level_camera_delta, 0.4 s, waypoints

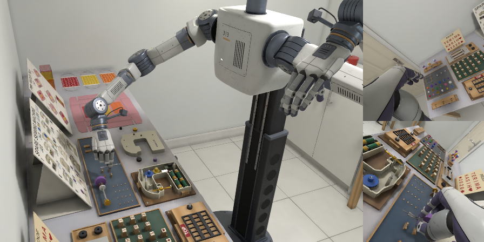R -246 786 1076, 2 100 -5, 38 -5 -92, 0, tips 15 36 124, 16 56 125, 7 44 63, -10 42 57, -22 41 51. L 290 324 707, 0 100 0, 85 0 53, 96, tips 15 12 123, 21 -106 124, 4 -106 125, -13 -107 122, -28 -104 102. Base. Camera 859, 2 48 88, 100 -4 0

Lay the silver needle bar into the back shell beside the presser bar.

R582466471495500498500t501510497i502490497m500501499r500501499l500500500 L500500500 B500500500
